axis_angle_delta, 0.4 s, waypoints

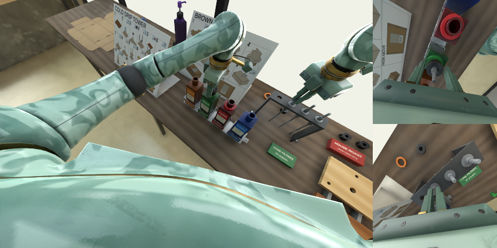R 490 -328 192, 0 0 -100, -86 -51 0, 7. L 480 -12 174, 0 -1 -100, -94 33 0, 48. Base. Camera 121 14 568, 42 10 -90, 22 -97 0

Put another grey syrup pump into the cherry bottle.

right position: 0.0 0.0 0.0; rotation: 0.98 -0.08 0.20 0.1; gripper: 0.7
left position: 0.0 0.0 0.0; rotation: 0.02 0.01 1.00 25.7
base: 0.0 0.0 0.0
